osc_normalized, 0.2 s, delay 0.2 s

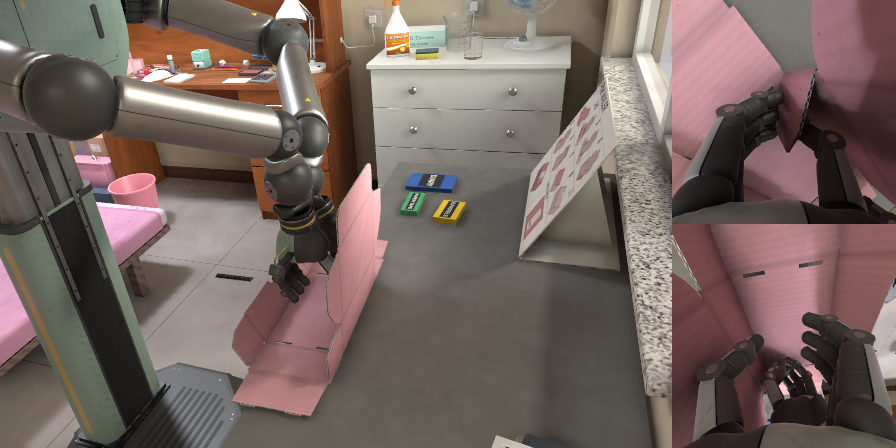R 560 -53 845, 0 12 -99, -100 3 0, 44, tips 0 -33 145, 23 29 147, 0 29 147, -23 27 147. L 585 76 782, 33 1 -94, 71 -66 24, 0, tips 0 4 143, 23 -8 145, 0 -12 145, -23 -14 141. Base. Camera 936 -778 1439, -35 80 -49, 93 35 -10

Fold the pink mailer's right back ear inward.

[0.019, -0.313, 0.035, 0.117, 0.008, -0.024, 0.36, 0.000, 0.000, 0.000, 0.000, 0.000, 0.000, 0.000, 0.000, 0.000, 0.000, 0.000, 0.000, -0.001, -0.005, 0.001, 0.000, 0.000, 0.000, 1.00, 0.000, 0.000, 0.000, 0.000, 0.000, 0.000, 0.000, 0.000, 0.000, 0.000, 0.000, 0.000, 0.000, 0.000, 0.000]
